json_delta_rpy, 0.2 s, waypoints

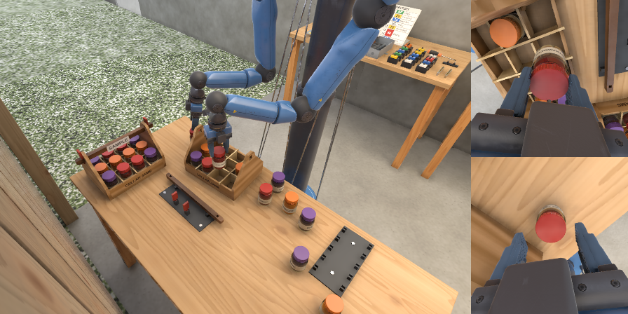R 352 -343 951, 14 -10 -99, -58 -81 0, 68. L 450 -67 1013, 0 0 -100, 91 -41 0, 49. Base. Camera 996 540 1759, -53 -50 -69, -69 72 1

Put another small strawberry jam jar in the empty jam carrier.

{"right": {"position": {"x": 0.2, "y": 0.0, "z": 0.0}}, "left": {"position": {"x": 0.0, "y": 0.1, "z": -23.4}, "rotation": {"roll": 0.0, "pitch": 0.1, "yaw": 0.0}, "grip": 0.41}, "base": {"forward": -0.1, "left": 0.0, "turn_left": 0.0}}
